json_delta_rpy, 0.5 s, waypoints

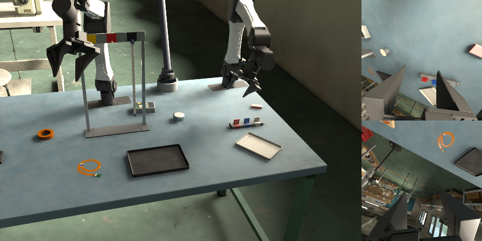R 428 -482 320, 67 -12 -73, -35 82 -45, 75. L 302 204 103, 4 -44 -90, 39 83 -39, 75. Camera 1526 -534 814, -79 32 -52, 35 94 4

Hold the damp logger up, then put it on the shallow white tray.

{"right": {"position": {"x": 57.6, "y": 91.1, "z": 40.0}, "rotation": {"roll": -5.9, "pitch": -7.9, "yaw": 19.1}}, "left": {"position": {"x": -33.3, "y": -103.9, "z": -8.7}, "rotation": {"roll": 6.7, "pitch": 0.6, "yaw": -30.6}}}
